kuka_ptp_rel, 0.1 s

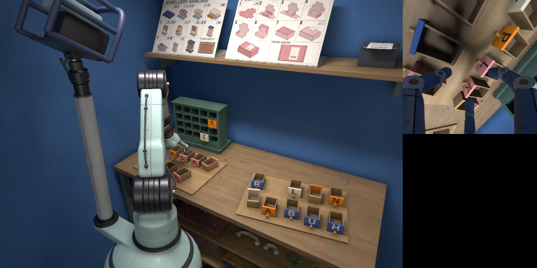R joints -39 32 105 -37 27 72, 460 309 108, 34 0 -94, 94 -4 34, 71, tips 0 -44 147, 37 22 146, -38 22 146. Torso joints 307. Base. Camera -458 -532 871, 71 52 -47, 56 -82 -6

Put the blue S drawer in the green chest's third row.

PTP_REL {A1 -2.63, A2 -1.37, A3 2.95, A4 -2.44, A5 -0.18, A6 5.02}
GRIP(71.5)
